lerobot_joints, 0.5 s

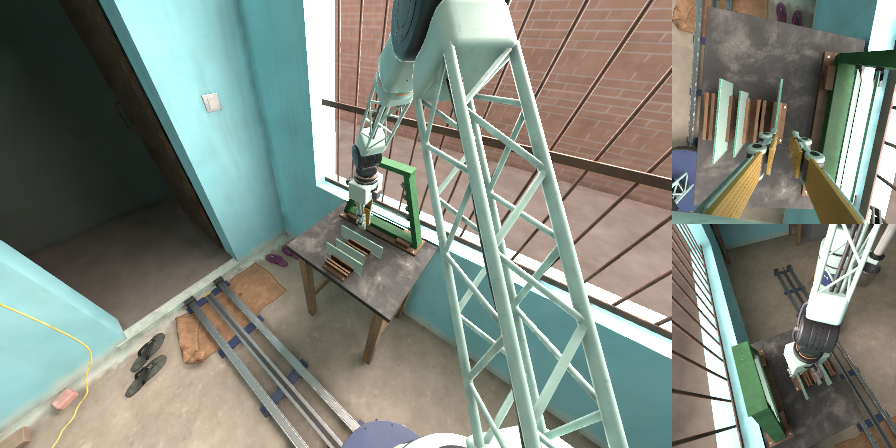R joints -17 46 99 -9 32 -35, 829 221 167, 8 -6 -99, 86 -51 10, 24. Torso joints 153. Base. Camera 63 224 848, 73 12 -68, 17 -99 0
{"j1.pos": -17.3, "j2.pos": 45.9, "j3.pos": 98.6, "j4.pos": -8.5, "j5.pos": 32.2, "j6.pos": -35.0, "grip.pos": 14, "t1.pos": 152.7, "forward.pos": 0.0, "left.pos": 0.0, "turn_left.pos": 0.0}

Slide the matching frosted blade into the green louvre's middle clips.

{"j1.pos": -16.2, "j2.pos": 48.4, "j3.pos": 96.7, "j4.pos": -0.1, "j5.pos": 34.9, "j6.pos": -43.6, "grip.pos": 14, "t1.pos": 152.8, "forward.pos": 0.1, "left.pos": 0.1, "turn_left.pos": 0.0}
